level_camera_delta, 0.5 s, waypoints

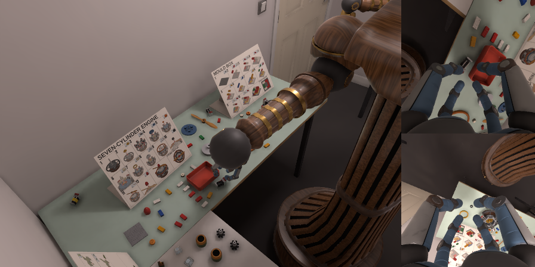R 650 849 1389, 0 100 0, -90 0 -44, 43, tips 0 -32 179, 32 0 179, 0 31 179, -32 0 179. L 15 1072 844, -36 93 1, -81 -31 -50, 50, tips 0 42 179, 29 0 179, 0 -27 179, -29 0 179. Base. Camera 1965, -6 70 72, 100 9 0

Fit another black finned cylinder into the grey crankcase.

R500500500500500500499t500499500i500500500m500500500r500500500 L499522496500496500501t500500500i500500501m500500500r500500500 B500500500
